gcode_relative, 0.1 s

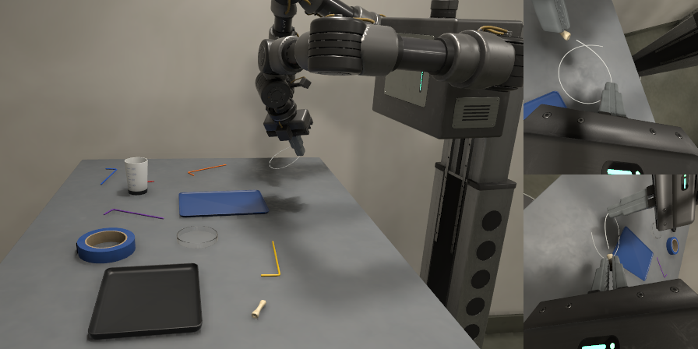R 424 -137 1004, 20 66 -73, 62 49 61, 8. L 401 -27 981, -46 -31 -83, -75 64 18, 0. Base. Camera 791 1143 1317, -23 -92 -31, -97 23 3

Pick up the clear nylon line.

T1 G91 G1 X0.0 Y0.0 Z0.0 A0.0 B0.0 C0.0 S0.2
T2 G91 G1 X3.2 Y-0.7 Z0.0 A0.5 B0.1 C-0.9 S0.0
